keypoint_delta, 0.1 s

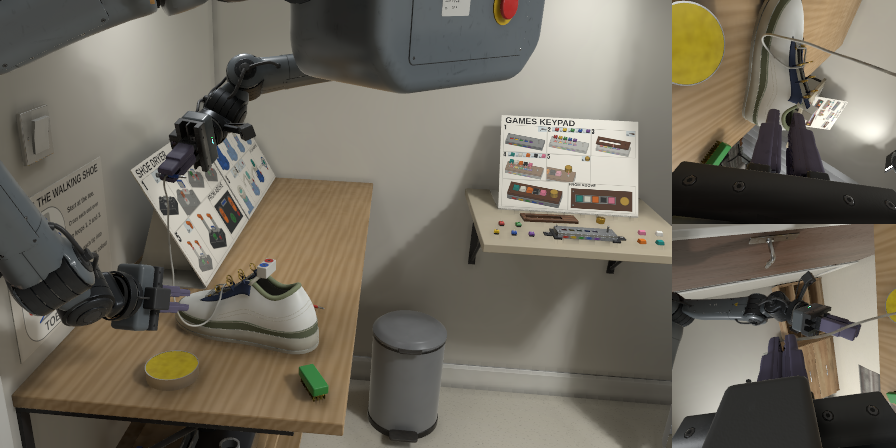R -273 313 1031, -32 34 -88, 5 94 34, 5. L -240 492 911, 41 45 79, 4 -88 48, 12. Base. Camera 648, 1 36 93, 100 -3 0

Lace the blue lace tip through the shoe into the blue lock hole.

R500500500500504502500496498 L500500500 B500500500
